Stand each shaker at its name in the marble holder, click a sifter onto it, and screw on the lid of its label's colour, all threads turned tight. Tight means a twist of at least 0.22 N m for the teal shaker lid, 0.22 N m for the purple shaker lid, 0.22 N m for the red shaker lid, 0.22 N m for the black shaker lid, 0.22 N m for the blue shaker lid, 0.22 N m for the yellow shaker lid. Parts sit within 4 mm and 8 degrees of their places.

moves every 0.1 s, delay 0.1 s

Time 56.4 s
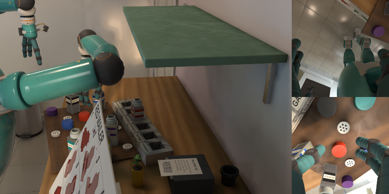C523 R452628537500600500455500411052t500465645i512534646m488534646e479574469 L383601585500600500560500420126t500575645i512426647m488426647e325556630

B451494499
B461495499
B474497500
B489499500
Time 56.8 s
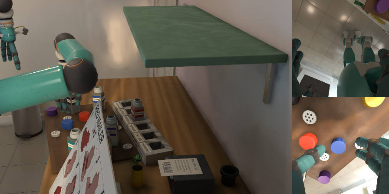C523 R437627522501600500455501411052t500465645i512534646m488534646e463574453 L368600570500600501559500420126t500575645i512426647m488426647e309556615

hold
hold
hold
hold
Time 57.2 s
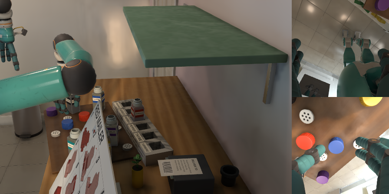C523 R437628522500600500455500411052t500465645i512534646m488534646e461574452 L368601571500600500559500420126t500575645i512426647m488426647e307556613

hold
R500500500
hold
hold
